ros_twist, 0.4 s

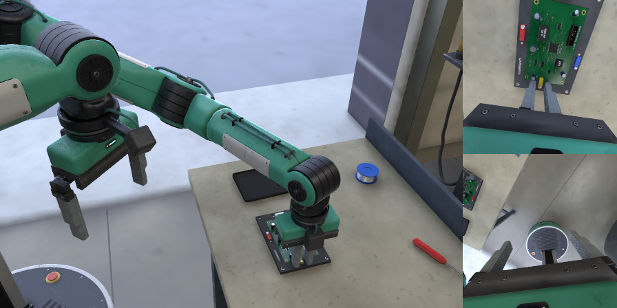R 578 -2 1124, 0 0 -100, 0 -100 0, 110. L 780 258 841, 0 0 -100, 71 70 0, 16. Camera 936 -293 1532, -40 69 -61, 87 49 -1

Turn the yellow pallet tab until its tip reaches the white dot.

right_twist: {linear: {x: 0.000, y: 0.000, z: 0.000}, angular: {x: 0.00, y: 0.00, z: 0.00}}
right_gripper: {position: 0.110}
left_twist: {linear: {x: 0.000, y: 0.002, z: 0.001}, angular: {x: 0.00, y: 0.00, z: 0.00}}
left_gripper: {position: 0.000}
